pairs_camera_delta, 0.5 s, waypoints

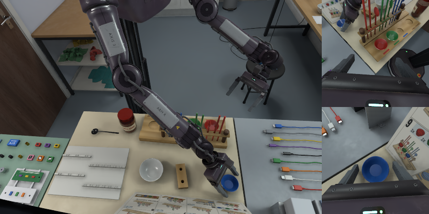R 274 303 768, 60 75 28, -59 65 -47, 90. L 348 -27 859, -51 80 32, -58 -60 55, 110. Base. Camera 831, -9 -63 -77

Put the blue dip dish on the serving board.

R: position x=+0 y=+0 z=+0 rotation rx=+0.2 ry=-0.1 rz=+0.0 grip=-27 | L: position x=+0 y=+0 z=+0 | base forward=+0 left=+0 turn_left=+0.0
